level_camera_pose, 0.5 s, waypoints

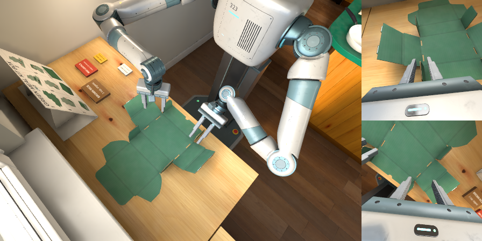R -46 854 513, 0 100 0, -99 0 15, 70. L 154 930 397, -46 74 -49, -72 0 69, 37. Base. Camera 983, 8 88 46, 100 -9 0
R488714378500600500401500515070 L538733349454574451428500569037 B500500500

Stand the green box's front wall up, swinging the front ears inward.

R487714378495600498400495498070 L545733356443557441428500569000
